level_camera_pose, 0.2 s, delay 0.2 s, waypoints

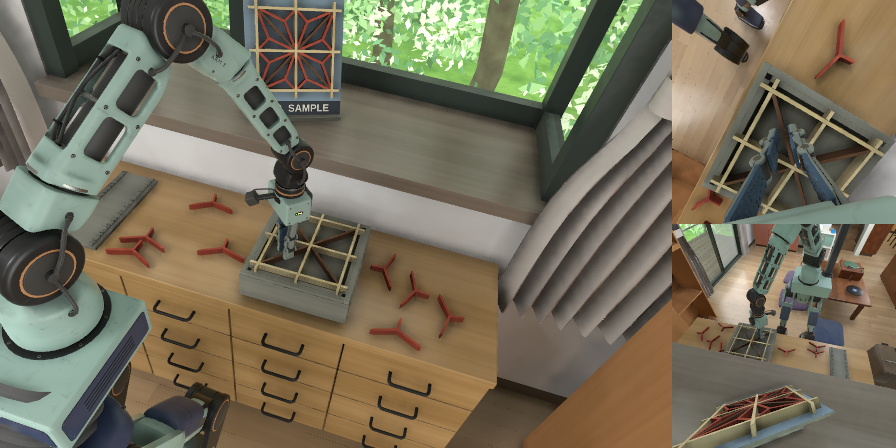R -27 815 748, -1 100 -1, -51 1 86, 18. Base. Camera 934, 8 69 72, 99 -12 0
R493704437499600499449501586018 B500500500

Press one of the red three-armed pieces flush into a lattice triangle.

R498698435500600499449501586018
